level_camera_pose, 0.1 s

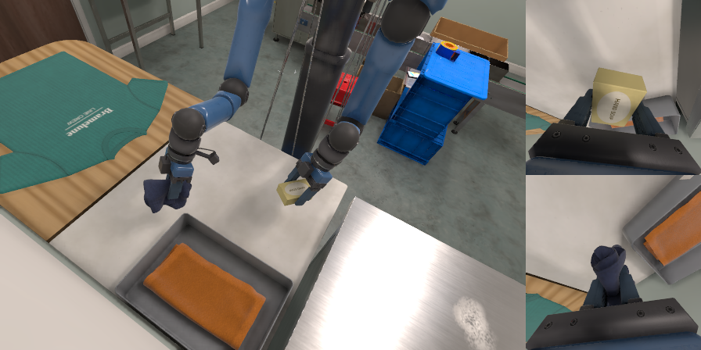R -183 663 416, -27 93 -26, 44 -12 -89, 24. L 173 668 441, -41 89 -21, 39 -4 -92, 66. Base. Camera 800, 9 80 59, 99 -11 0
R454666354473593474544488411024 L543667360459589479539496408066 B500500500

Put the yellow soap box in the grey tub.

R459665350473591470557490418021 L538665349462588472554497416064
